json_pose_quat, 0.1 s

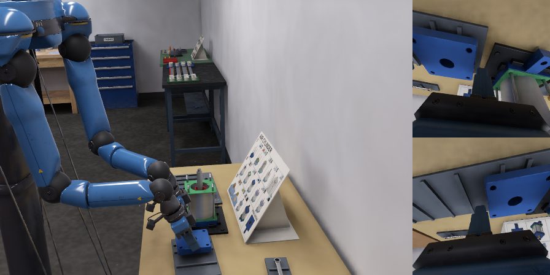R 547 -155 63, 41 10 -91, -25 97 0, 0. L 511 -14 64, 41 10 -91, -24 97 0, 0. Base. Camera 740 -1365 843, -11 94 -32, 99 11 -3
{"right": {"position": [0.547, -0.155, 0.063], "rotation": [0.214, -0.124, 0.969, 0.026], "gripper": 0.000}, "left": {"position": [0.511, -0.014, 0.064], "rotation": [0.215, -0.119, 0.969, 0.026], "gripper": 0.000}, "base": [0.000, 0.000, 0.000]}

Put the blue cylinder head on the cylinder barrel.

{"right": {"position": [0.546, -0.151, 0.045], "rotation": [0.214, -0.121, 0.969, 0.026]}, "left": {"position": [0.512, -0.017, 0.046], "rotation": [0.216, -0.118, 0.969, 0.025]}}
